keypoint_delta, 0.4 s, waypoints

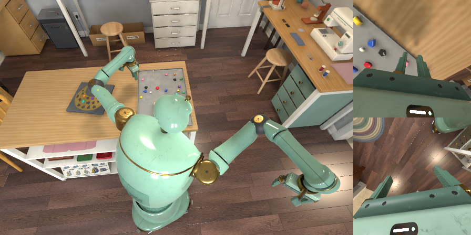R 475 816 157, 0 100 0, -83 0 56, 110. L -296 950 964, 1 100 0, -60 1 80, 26. Base. Camera 1009, 0 84 54, 100 0 0

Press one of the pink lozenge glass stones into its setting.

R500500500 L546522519504500505499500501 B500500500
